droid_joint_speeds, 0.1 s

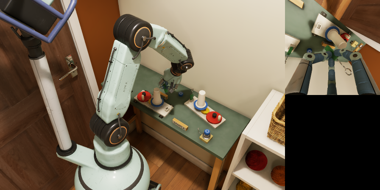R joints 26 16 118 39 49 -129, 392 -79 165, 14 40 -91, 24 87 42, 10, tips 0 -10 143, 14 5 144, -14 4 144. Torso joints 266. Camera -491 -407 1100, 61 32 -73, 39 -92 -8

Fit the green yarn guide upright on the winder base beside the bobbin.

[0.61, 0.45, 0.17, 0.66, 0.37, -1.19, 1.00, 0.000, 0.000, 0.000, 0.000, 0.000, 0.000, 0.000, 0.000, 0.000, 0.000]
